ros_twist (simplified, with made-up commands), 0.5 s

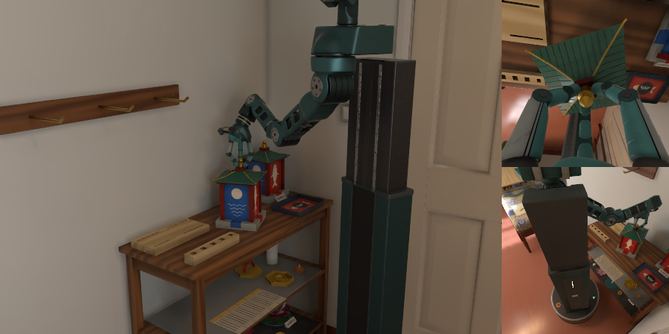R 114 -533 257, 0 0 -100, -100 -1 0, 23, tips 0 -18 153, 18 10 153, -18 10 153. Base. Camera 1048 1234 782, -47 -84 -26, -87 49 -1

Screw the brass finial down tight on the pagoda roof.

twist: {linear: {x: 0.001, y: -0.002, z: -0.001}, angular: {x: -0.01, y: 0.01, z: -0.10}}
gripper: {position: 0.004}
thumb: {thumb_x: 0.000, thumb_y: 0.028, thumb_z: -0.018}
index: {index_x: -0.035, index_y: -0.021, index_z: -0.027}
middle: {middle_x: 0.039, middle_y: -0.022, middle_z: -0.029}
cmd_vel: {linear: {x: 0.000, y: 0.000}, angular: {z: 0.000}}
